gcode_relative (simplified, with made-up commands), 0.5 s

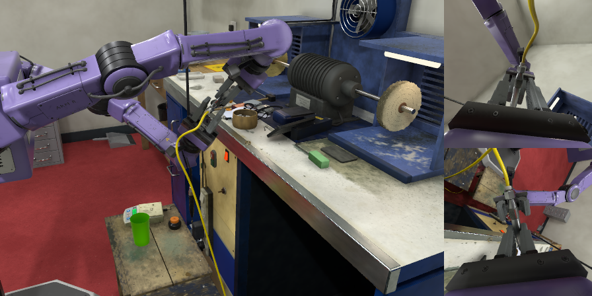R 606 -187 1021, -32 58 -75, -57 51 64, 15. L 569 -203 999, 24 -51 82, 60 -59 -54, 36. Camera 230 -1045 1301, 36 84 -41, 92 -40 1

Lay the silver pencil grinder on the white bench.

T1 G91 G1 X15.8 Y-44.9 Z-29.8 A-12.6 B-9.0 C9.6 S0.3
T2 G91 G1 X54.9 Y25.1 Z6.0 A-3.7 B17.2 C1.2 S36.3
